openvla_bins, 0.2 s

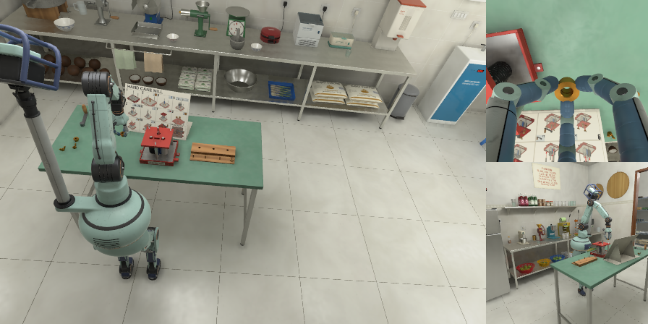R -691 -167 1783, -12 67 73, -77 -53 36, 23, tips 0 -20 146, 17 10 146, -17 10 146. Base. Camera 1437, 11 -68 -73

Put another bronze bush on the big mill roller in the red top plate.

168 114 129 129 126 126 15 128 128 128 128 128 128 128 128 128 128 128 128
